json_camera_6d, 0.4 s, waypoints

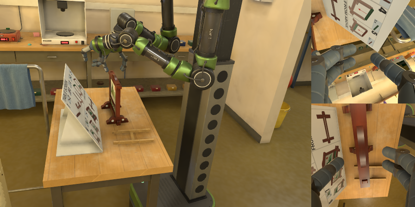R -207 -178 1339, -2 89 45, 94 -14 31, 59, tips 0 -39 146, 12 37 146, -12 37 147. L -297 -196 1208, -57 42 71, -82 -31 -47, 22, tips 0 20 145, 12 -19 146, -12 -19 146. Base. Camera 721, 8 -89 -45
{"right": {"position": [-0.207, -0.178, 1.339], "rotation": [-0.340, -0.433, 0.835, 0.940, -0.137, 0.312], "gripper": 0.059, "thumb": [0.000, -0.039, 0.146], "index": [0.012, 0.037, 0.146], "middle": [-0.012, 0.037, 0.147]}, "left": {"position": [-0.297, -0.196, 1.208], "rotation": [-0.020, 0.853, -0.521, -0.824, -0.309, -0.475], "gripper": 0.022, "thumb": [0.000, 0.020, 0.145], "index": [0.012, -0.019, 0.146], "middle": [-0.012, -0.019, 0.146]}, "base": [0.000, 0.000, 0.000]}

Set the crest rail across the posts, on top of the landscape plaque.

{"right": {"position": [-0.207, -0.184, 1.337], "rotation": [-0.340, -0.434, 0.834, 0.940, -0.139, 0.311], "gripper": 0.059, "thumb": [0.000, -0.039, 0.146], "index": [0.012, 0.037, 0.146], "middle": [-0.012, 0.038, 0.147]}, "left": {"position": [-0.297, -0.201, 1.206], "rotation": [-0.020, 0.853, -0.521, -0.824, -0.309, -0.474], "gripper": 0.022, "thumb": [0.000, 0.021, 0.144], "index": [0.012, -0.018, 0.146], "middle": [-0.012, -0.019, 0.146]}, "base": [0.000, 0.000, 0.000]}
